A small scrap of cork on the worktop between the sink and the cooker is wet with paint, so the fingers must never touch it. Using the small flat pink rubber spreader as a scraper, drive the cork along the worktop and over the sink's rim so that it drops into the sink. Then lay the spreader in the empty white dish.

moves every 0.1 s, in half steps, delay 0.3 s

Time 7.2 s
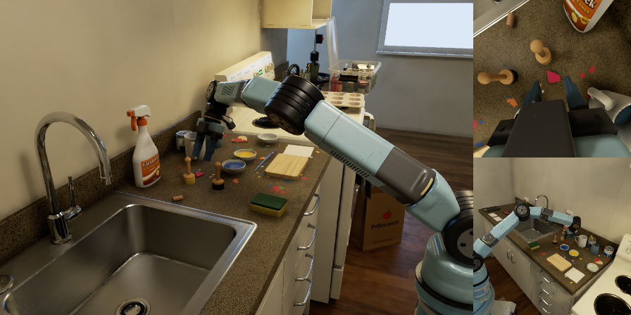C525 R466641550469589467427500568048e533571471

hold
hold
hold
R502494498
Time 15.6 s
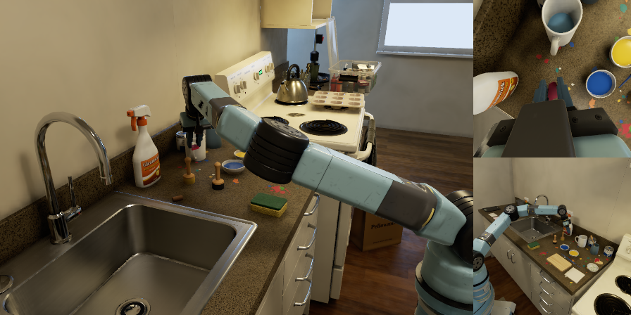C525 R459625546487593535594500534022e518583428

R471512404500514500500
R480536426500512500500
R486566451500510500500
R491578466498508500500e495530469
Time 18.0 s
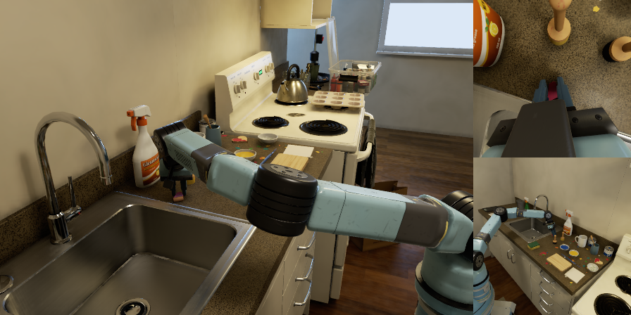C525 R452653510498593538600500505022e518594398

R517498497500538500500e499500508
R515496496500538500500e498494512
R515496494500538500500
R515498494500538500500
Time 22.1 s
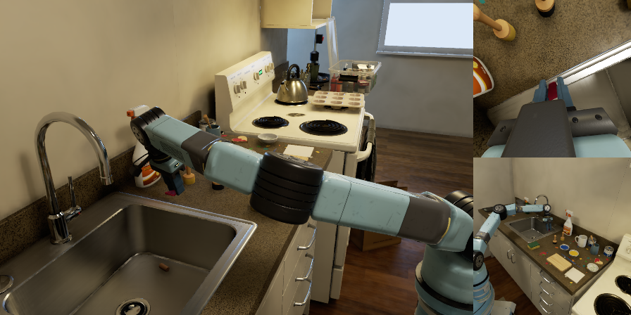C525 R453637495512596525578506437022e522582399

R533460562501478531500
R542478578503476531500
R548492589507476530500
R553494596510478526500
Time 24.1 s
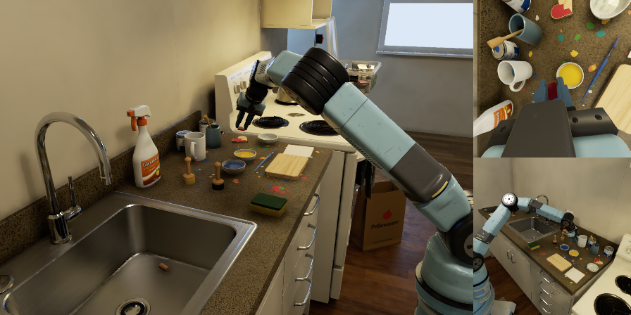C525 R505621584468589534595529513022e541553458

R562498593509484483500
R562502593508482485500
R553524584510482487500
R545550570512482490500
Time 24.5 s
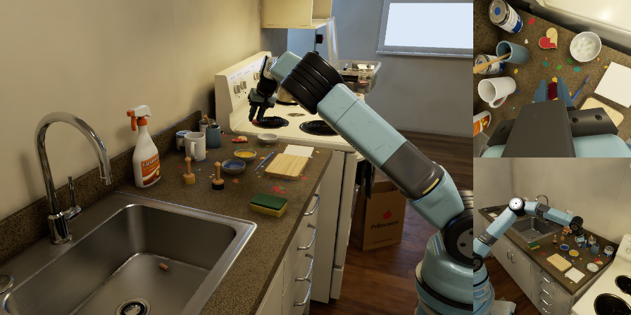C525 R518621604475590536595515526022e543558475

R529564547511484492500
R522564530511486496500
R510546514509490497500
R505528507504494499500
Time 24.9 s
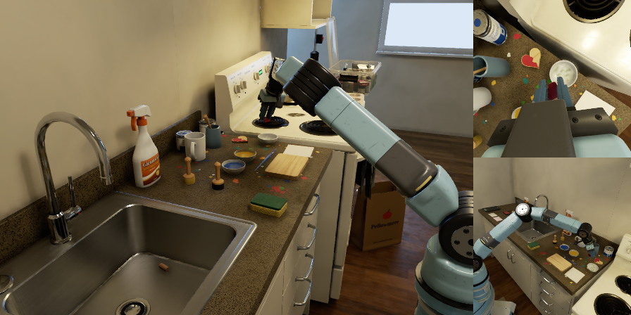C525 R529629621479590539592504540022e546565488

R502512502
R504504501
R500500498
hold
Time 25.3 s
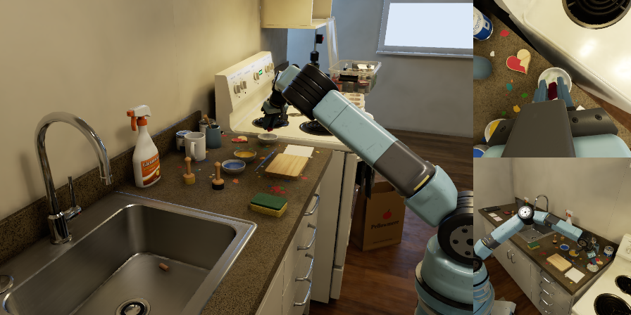C525 R531638624478588542589501546022e546567490

hold
hold
R498512502
R497528504
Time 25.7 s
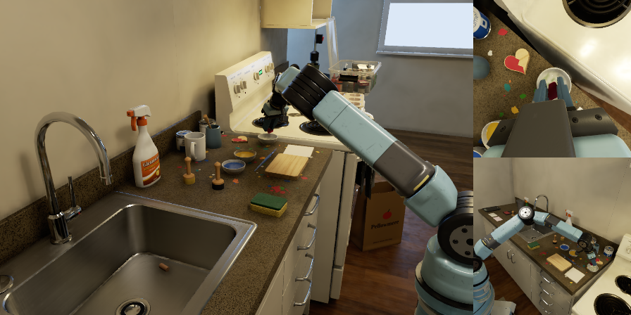C525 R531639624478588542589501546022e546568490

R495536503
R495532503
R495528503
R497520504
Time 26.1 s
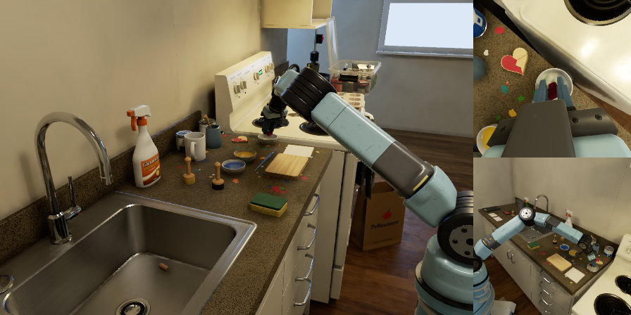C525 R530644625478588542589501546022e545570492

R498510502
R500508500
hold
hold
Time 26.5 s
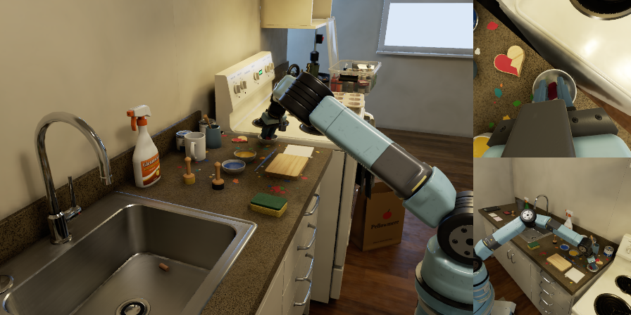C525 R529650626478588542589501546022e544573493

hold
R500496500500500500510
R500496500500500500509
hold
hold
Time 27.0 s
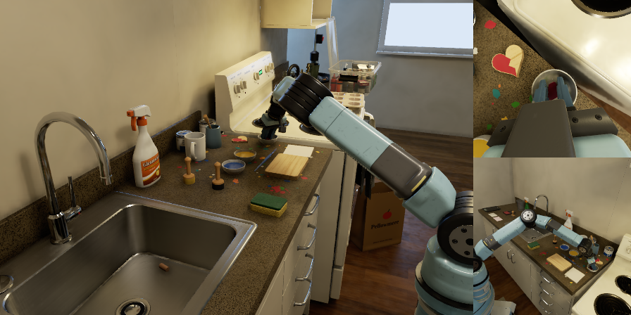C525 R529651626478588542589501546022e544573493

R500494498
R503478494
R506458489500500500508
R506442485
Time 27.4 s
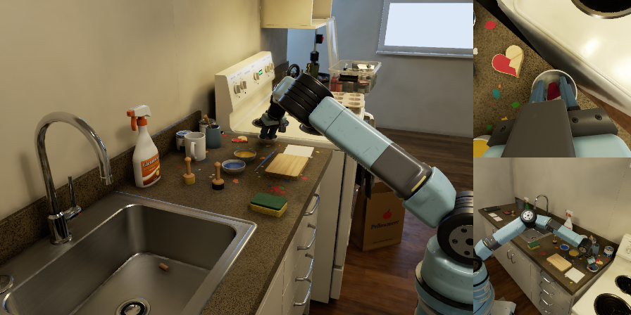C525 R529650626478588542589501546031e544573493

R509434483500500498529
R515430472
R520426461500500500532
R526428450
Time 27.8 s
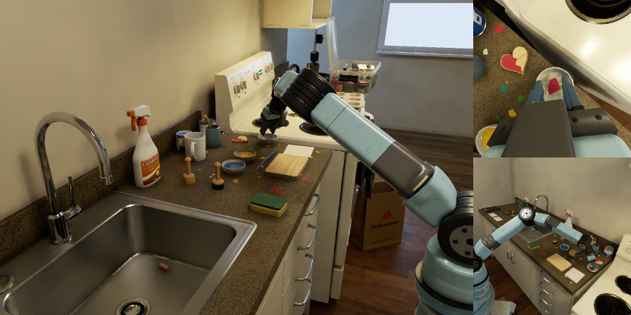C525 R531640624478588542589500546047e545568490

R529434448500500500525
R524444451e518448452
R520454461500500500510
R514468474
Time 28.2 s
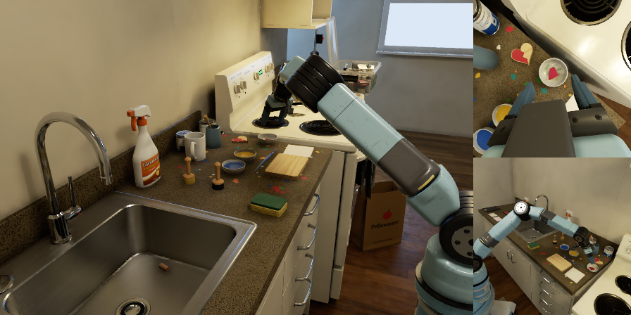C525 R536626614478588542589500546083e548557480

R507482483
R504490490
hold
hold
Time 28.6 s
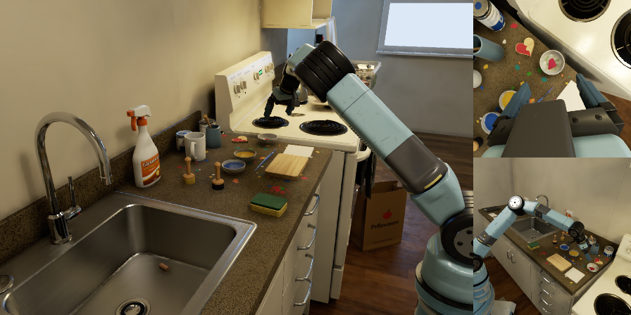C525 R539619608478588542589501546093e550550474

hold
R502496498
hold
hold
hold
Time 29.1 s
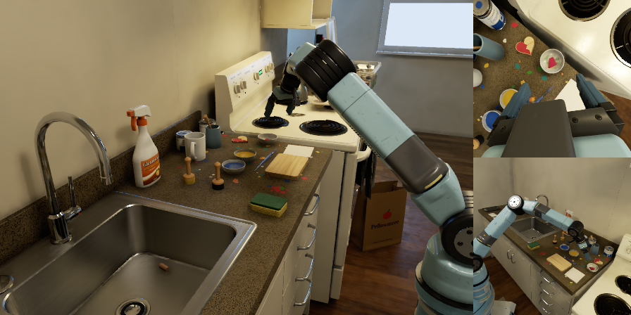C525 R539619608478588542589501546093e550550473

hold
hold
hold
hold
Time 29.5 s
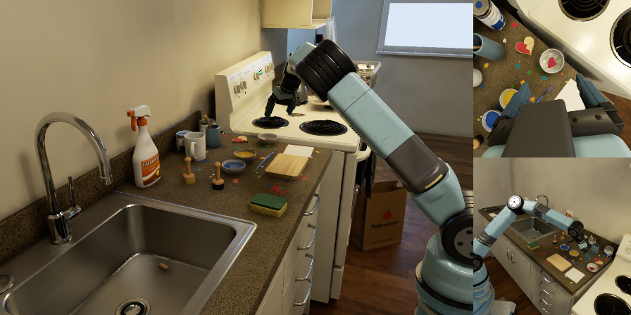C525 R539619608478588542589501546093e550550473

hold
hold
hold
hold
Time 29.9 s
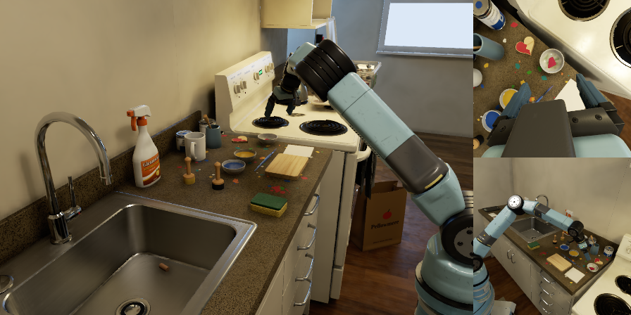C525 R539619608478588542589500546093e551550473

done
